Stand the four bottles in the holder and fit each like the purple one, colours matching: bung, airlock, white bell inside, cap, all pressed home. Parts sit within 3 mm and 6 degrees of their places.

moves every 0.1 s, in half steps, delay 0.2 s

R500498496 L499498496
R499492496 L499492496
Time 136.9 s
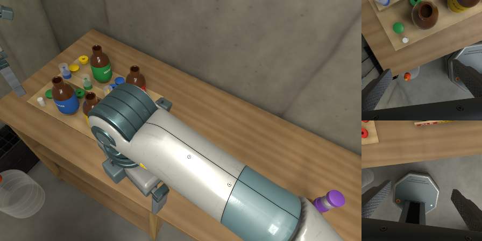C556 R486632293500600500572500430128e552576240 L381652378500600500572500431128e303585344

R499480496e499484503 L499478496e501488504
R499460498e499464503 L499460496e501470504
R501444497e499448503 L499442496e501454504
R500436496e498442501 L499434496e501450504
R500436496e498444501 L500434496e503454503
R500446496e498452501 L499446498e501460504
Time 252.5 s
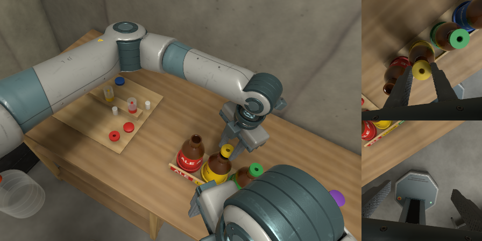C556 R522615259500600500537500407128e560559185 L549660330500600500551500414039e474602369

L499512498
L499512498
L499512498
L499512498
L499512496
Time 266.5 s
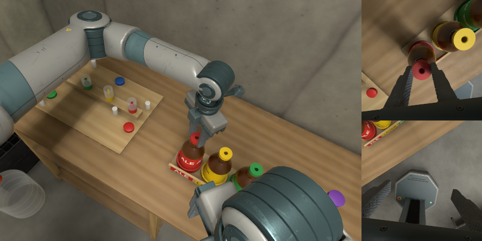C556 R522615259500600500537500407128e561559185 L527665342500600500551500414038e451604380

L500500500
hold
hold
hold
hold
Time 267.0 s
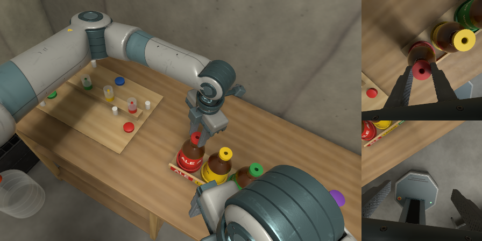C556 R523616259500600500537500407128e561559185 L528665343500600499551500414038e452604380

L497496497
L497494497
hold
hold
hold
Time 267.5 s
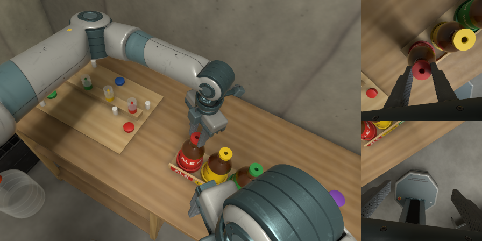C556 R522615259500600500537500407128e560559185 L527665342500600500551500414038e451604381

hold
L499496496501500502519
hold
hold
hold
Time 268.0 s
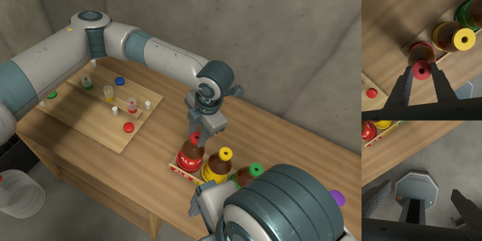C556 R522615259500600500537500407128e560559185 L527665342501600500551500414040e451604381

L497500499
hold
hold
hold
L497472497
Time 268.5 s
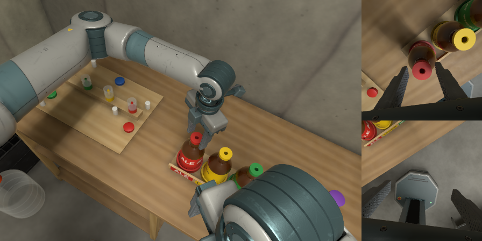C556 R522615259500600500537500407128e560559185 L527665343500600500551500414057e451604381

L492446501
L472422517
L446422533
L418444555
L399476566
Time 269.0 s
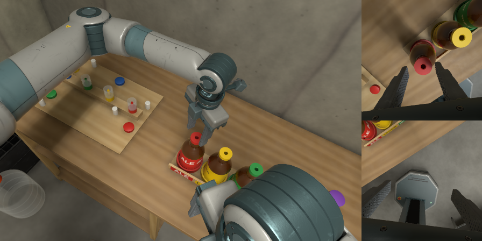C556 R522615259500600500537500407128e560559185 L526658343500600500551500414057e450601381

L389500574
L385512575500500500495
L386516573
L386518573
L386520573
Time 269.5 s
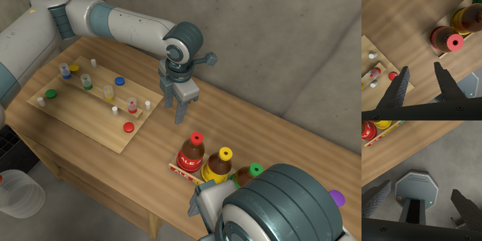C556 R522615259500600500537500407128e560559185 L505653357500600500551500414052e427596388

L387520575
L387520575
L387520575
L387520575
L387520575
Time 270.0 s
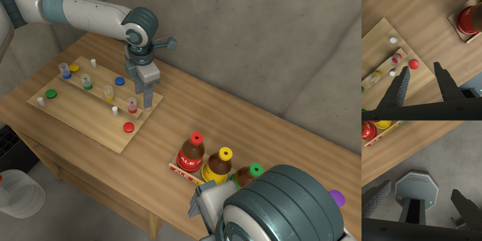C556 R522615259500600500537500407128e561559184 L481657374501600500551500414052e397591388

L387520575
L387520575
L387520575e416468465
L387520575e429468465
L389520574e436476466
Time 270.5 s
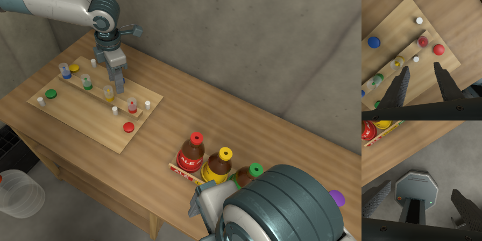C556 R522615259500600500537500407128e561559184 L457662390500600500551500414052e373582381

L386520573
L389520574
R499500496 L387520575
L387522575
L387520575
